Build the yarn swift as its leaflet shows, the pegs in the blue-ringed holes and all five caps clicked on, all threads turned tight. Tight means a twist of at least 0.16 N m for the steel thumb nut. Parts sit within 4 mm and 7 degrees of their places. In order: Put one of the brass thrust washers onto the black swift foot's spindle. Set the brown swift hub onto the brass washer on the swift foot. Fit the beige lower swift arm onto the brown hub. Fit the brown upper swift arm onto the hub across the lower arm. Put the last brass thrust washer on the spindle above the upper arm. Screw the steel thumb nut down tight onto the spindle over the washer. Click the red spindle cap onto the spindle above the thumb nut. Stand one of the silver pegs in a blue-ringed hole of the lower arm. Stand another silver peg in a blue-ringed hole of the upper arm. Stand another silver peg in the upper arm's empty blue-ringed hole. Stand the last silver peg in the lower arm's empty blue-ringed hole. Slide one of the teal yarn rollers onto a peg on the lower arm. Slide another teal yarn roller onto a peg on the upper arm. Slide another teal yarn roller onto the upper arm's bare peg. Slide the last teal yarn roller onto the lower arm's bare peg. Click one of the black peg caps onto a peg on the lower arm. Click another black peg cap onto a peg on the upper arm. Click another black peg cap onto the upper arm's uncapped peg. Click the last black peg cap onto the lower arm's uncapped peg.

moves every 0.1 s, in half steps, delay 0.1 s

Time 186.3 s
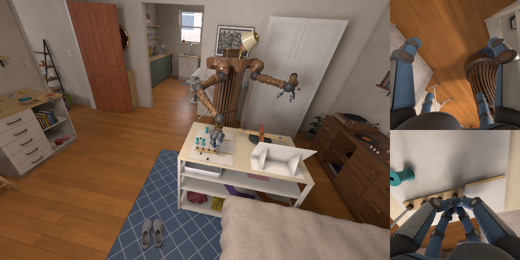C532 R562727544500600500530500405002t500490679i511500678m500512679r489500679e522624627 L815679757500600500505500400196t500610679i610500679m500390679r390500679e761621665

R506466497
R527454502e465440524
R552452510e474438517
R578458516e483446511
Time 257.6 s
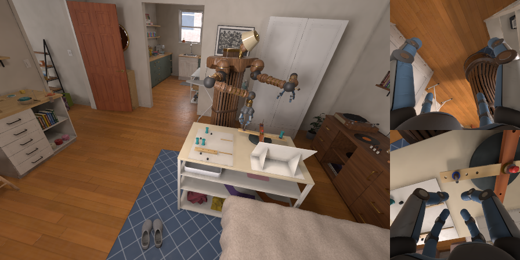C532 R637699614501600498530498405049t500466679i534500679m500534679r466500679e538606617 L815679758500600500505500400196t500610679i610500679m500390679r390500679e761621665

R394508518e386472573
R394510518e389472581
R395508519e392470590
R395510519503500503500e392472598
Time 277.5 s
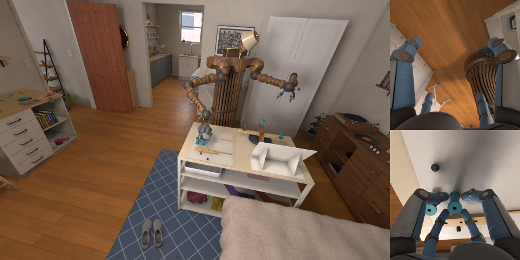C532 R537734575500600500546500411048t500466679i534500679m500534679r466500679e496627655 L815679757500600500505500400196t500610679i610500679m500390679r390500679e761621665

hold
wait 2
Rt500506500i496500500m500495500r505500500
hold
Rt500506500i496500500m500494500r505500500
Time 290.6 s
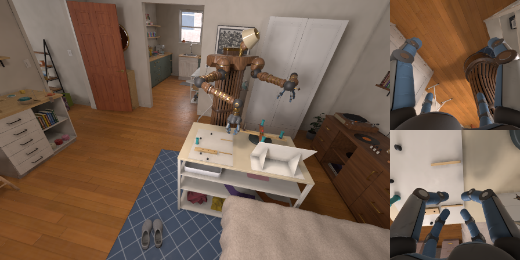C532 R596704572500600499545499411049t500466679i534500679m500534679r466500679e517611630 L815680758500600500505500400196t500610679i610500679m500390679r390500679e761620665

R397506504e413474583
R394512506e416480586
R395508505e423476587 Le528482517
R395516508e427482589
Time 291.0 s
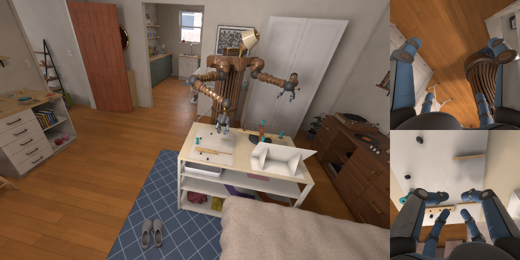C532 R572705574500600499545499411049t500466679i534500679m500534679r466500679e505609643 L815679757500600500505500400196t500610679i610500679m500390679r390500679e761619665

R397514506e432484590
R397508504e436480592
R395514505e440486590
R398516505e446488587
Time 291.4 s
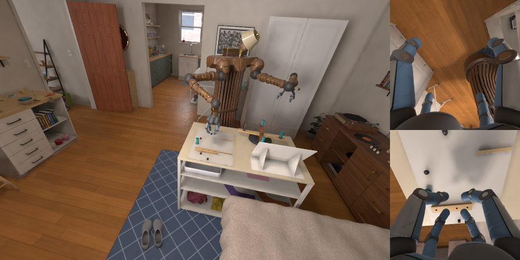C532 R549708576500600499545499411049t500466679i534500679m500534679r466500679e495610655 L815679757500600500505500400196t500610679i610500679m500390679r390500679e761620665

R402520507e451488585
R411524507e457494579 Le528486517
R424524502501500501500e463494570
R443534502e469498559
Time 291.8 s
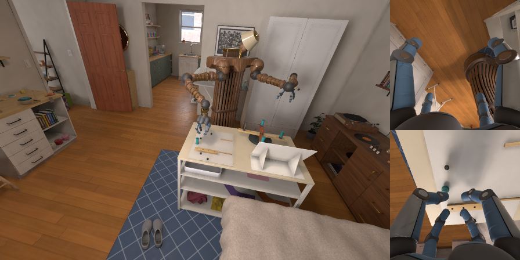C532 R528711578500600500545500411049t500466679i534500679m500534679r466500679e490612663 L815679757500600500505500400196t500610679i610500679m500390679r390500679e761620665

R466544503e473508552
R483536497e477502545
R497536497e480502539 Le528482517
R501524496
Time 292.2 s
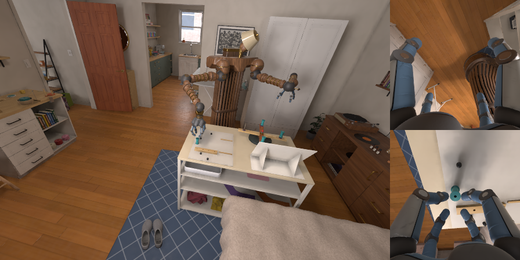C532 R521720579500600500545500411049t500466679i534500679m500534679r466500679e490617664 L815679757500600500505500400196t500610679i610500679m500390679r390500679e761620665

R500516497
R501512499
R501506496
hold
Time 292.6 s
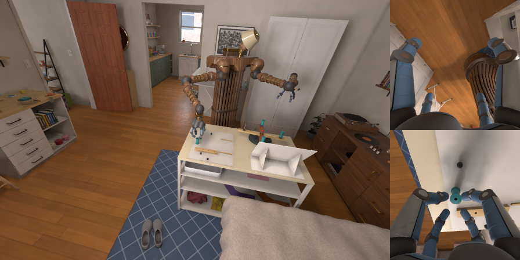C532 R521723579500600500545500411049t500466679i534500679m500534679r466500679e490618664 L815679757500600500505500400196t500610679i610500679m500390679r390500679e761619665

hold
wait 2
R501502499
R503500500
hold
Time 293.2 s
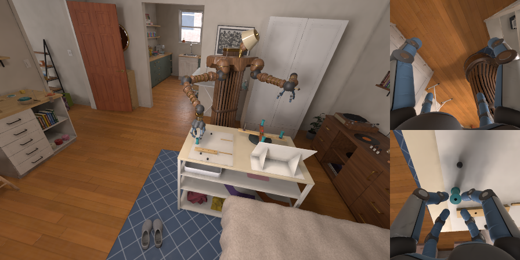C532 R521723579500600500545500411049t500466679i534500679m500534679r466500679e490618664 L815679757500600500505500400196t500610679i610500679m500390679r390500679e761619665

hold
hold
R501514496
R504524496
R504534496
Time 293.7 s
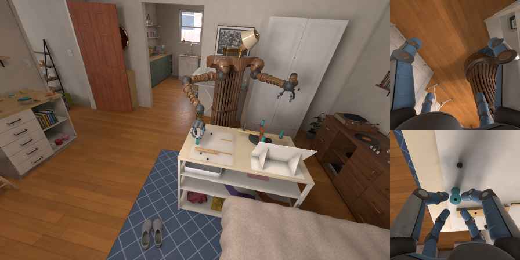C532 R522724579500600500545500411049t500466679i534500679m500534679r466500679e490620664 L815679757500600500505500400196t500610679i610500679m500390679r390500679e761619665

R503536497
R501532499
R500528497e480494537
R500522497e481490535
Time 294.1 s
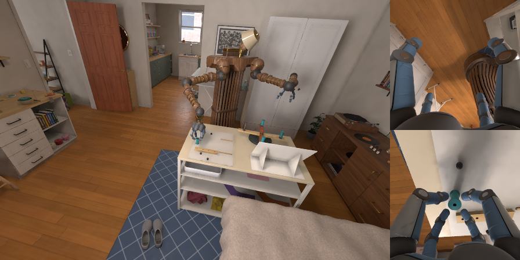C532 R522731579500600500545500411049t500466679i534500679m500534679r466500679e491624663 L815679757500600500505500400196t500610679i610500679m500390679r390500679e761620665

R501516496e480490537
R501512496e479488538
R501512499e479490538
R500504497e479482538
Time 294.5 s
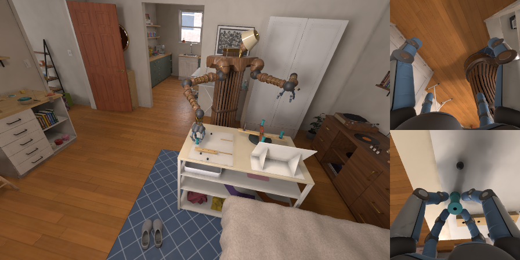C532 R522734579500600500545500411049t500466679i534500679m500534679r466500679e491625663 L815679757500600500505500400196t500610679i610500679m500390679r390500679e761620665

hold
hold
R503502497
Rt500502500i497500500m500498500r502500500
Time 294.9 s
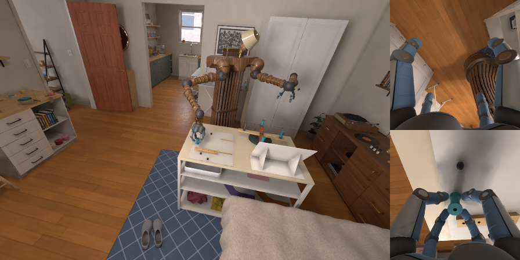C532 R522734579500600500545500411049t500466679i534500679m500534679r466500679e491625663 L815679757500600500505500400196t500610679i610500679m500390679r390500679e761619665

Rt500504500i495500500m500495500r504500500
Rt500504500i495500500
Rt500504500i495500500m500495500r504500500
Rt500504500i495500500m500495500r504500500
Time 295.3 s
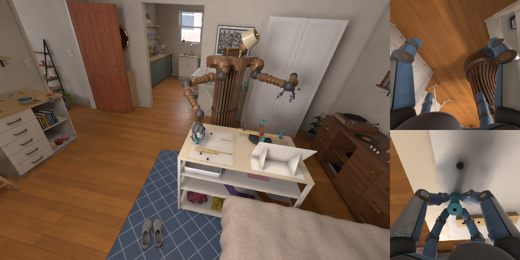C532 R522734579500600500545500411040t500470679i529500679m500529679r470500679e491625662 L815679757500600500505500400196t500610679i610500679m500390679r390500679e761619665

Rt500504500i495500500m500495500r504500500
Rt500504500i495500500m500495500r505500500
Rt500504500i494500500m500495500r505500500
Rt500504500i494500500m500495500r505500500
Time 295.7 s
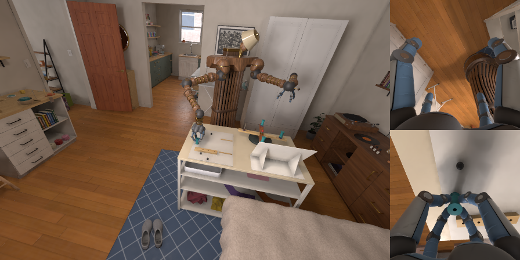C532 R522734579500600500545500411029t500476679i523500679m500524679r475500679e491625662 L815679757500600500505500400196t500610679i610500679m500390679r390500679e761619665

Rt500504500i494500500m500495500r505500500
Rt500504500i494500499m500494500r505500500
Rt500501500i498500499m500499499r501500499
Rt500504497i491500495m500493495r508500495
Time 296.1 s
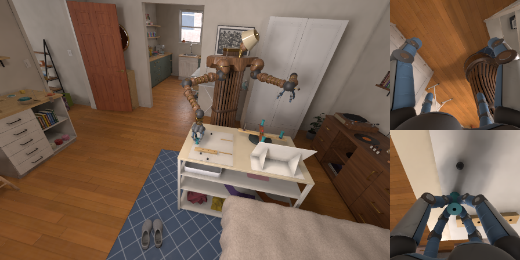C532 R522734579500600500545500411023t500478679i519500680m500520680r478500680e491625663 L815679757500600500505500400196t500610679i610500679m500390679r390500679e761619665

Rt500509495i485500492m500486492r514500492
Rt500511494i481500489m500482490r519500490
Rr518499491
Rm499484491r517499491
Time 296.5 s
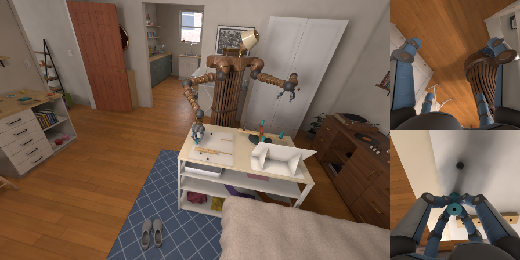C532 R522734579500600500545500411019t500480678i518499679m501518678r480501678e491625662 L815679757500600500505500400196t500610679i610500679m500390679r390500679e761619665

hold
hold
R503484497i482502489
R507466499
R521450504
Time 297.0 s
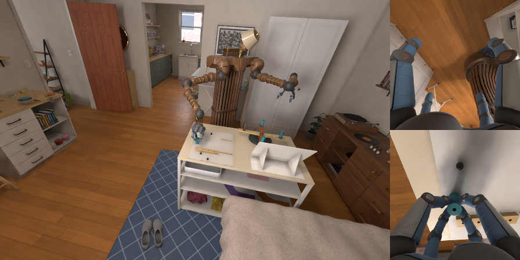C532 R522732579500600500545500411019t500480678i518499679m501518678r480500678e491623663 L815679757500600500505500400196t500610679i610500679m500390679r390500679e761619665

R542442512e474444542
R566442519
R582446523e480444534
R590454526
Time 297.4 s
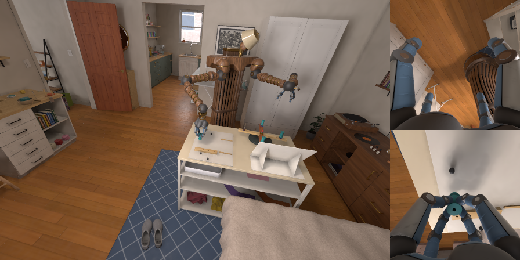C532 R533719582499600500545500411019t500480678i518500679m501518678r480500678e490615663 L815679758500600500505500400196t500610679i610500679m500390679r390500679e761619665

R593458526501500499500e487456524
R597464527i482502490m498485492r517498491e491460517
R599466529e494462511
R599466529e497464506
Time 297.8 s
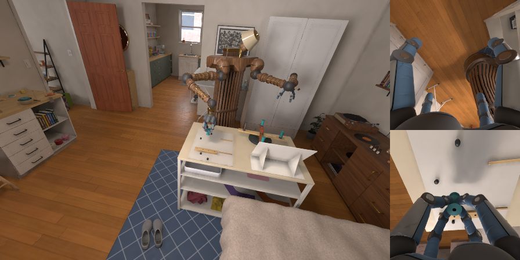C532 R554710589499600499545500411019t500480678i518500679m500519678r479500678e493609658 L815679757500600500505500400196t500610679i610500679m500390679r390500679e761619665

R599468529e501468501 Le530488519
R599472529e503472497
R599474529e507474493
R599470526e511468486
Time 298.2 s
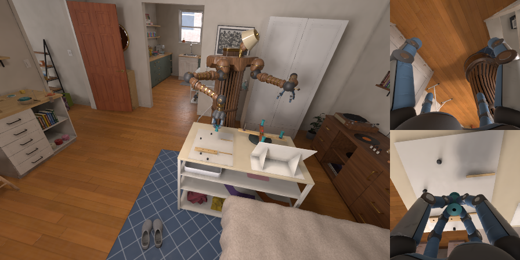C532 R575702596500600499545500411019t500480678i518500679m500519678r479500678e499605650 L815679757500600500505500400196t500610679i610500679m500390679r390500679e761619665

R599474529e514474483
R600470527e520470480
R600474530e524474476
R599470529e528472472
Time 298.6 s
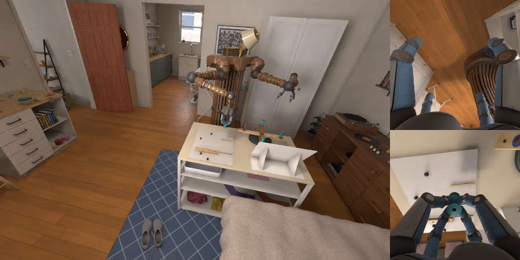C532 R596696603500600499545500411019t500480678i518500679m500519678r479500678e509603638 L815680758500600500505500400196t500610679i610500679m500390679r390500679e761620665

R597470527e536470468
R600476530e543476466
R600476530e548476466
R597476527e553474465
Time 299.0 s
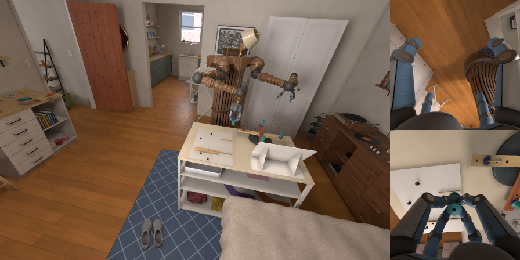C532 R618689611499600500545500411019t500480678i518500679m500519678r479500678e524601626 L815680758500600500505500400196t500610679i610500679m500390679r390500679e761620665

R596478526e555474465
R589484525e557478469
R582490523e551482475
R569496519e545484480
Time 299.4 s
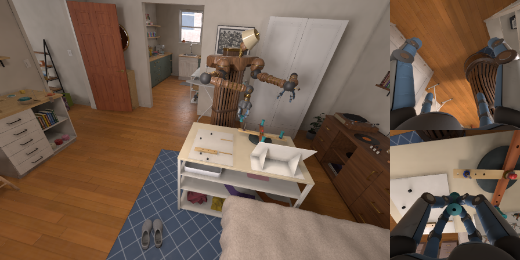C532 R638684617499600500545500411019t500480678i518500679m500519678r479500678e541599616 L816680758500600500505500400196t500610679i610500679m500390679r390500679e761620665

R556506514e535486485
R538516510
R521524504
R508522500t500511494i483502490r517498490
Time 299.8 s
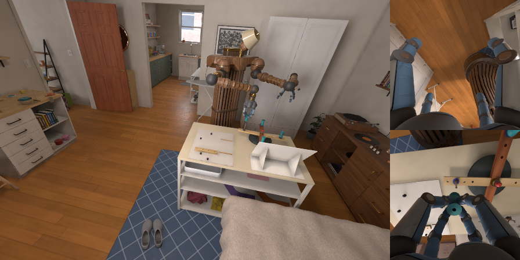C532 R649686621499600500545500411019t500480678i518500679m500519678r479500678e549601612 L816680758500600500505500400196t500610679i610500679m500390679r390500679e761619665

R503516497
R501512496
hold
hold
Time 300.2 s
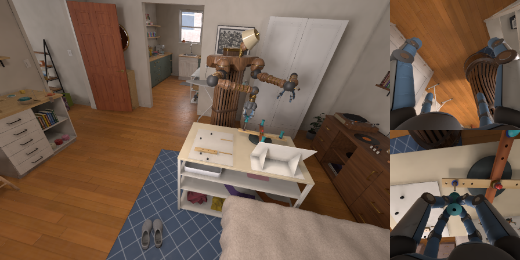C532 R649689621500600500545500411019t500480678i518500679m500519678r479500678e550602612 L816679758500600500505500400196t500610679i610500679m500390679r390500679e761619665

hold
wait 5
R504514507
R508526514501500499500
R507528510
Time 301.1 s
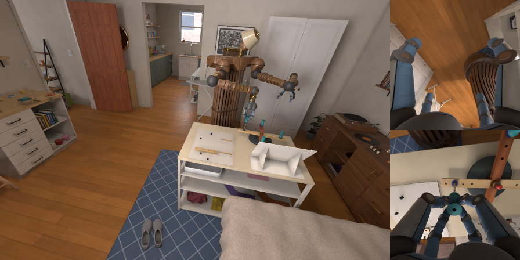C532 R650690622500600500545500411019t500480678i518500679m500519678r479500678e550604611 L816679758500600500505500400196t500610679i610500679m500390679r390500679e761619665

R501522501
R500518500
R500514497
R501512496
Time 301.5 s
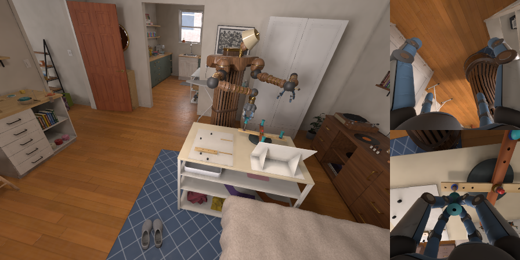C532 R650695623500600501545500411019t500480678i518500679m500519678r479500678e551607611 L816679758500600500505500400196t500610679i610500679m500390679r390500679e761619665

R501512496
R501514496e489484506
R500516497
R501516499
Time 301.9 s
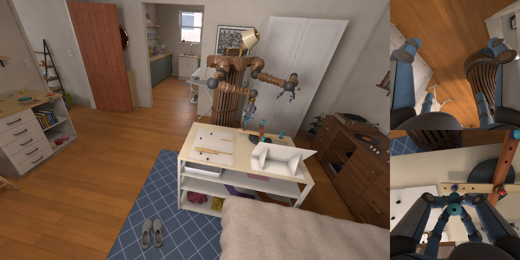C532 R650697623500600500545500411019t500480678i518500679m500519678r479500678e551608611 L816680758500600500505500400196t500610679i610500679m500390679r390500679e761620665

R503514497m498486493r517497491
hold
hold
hold
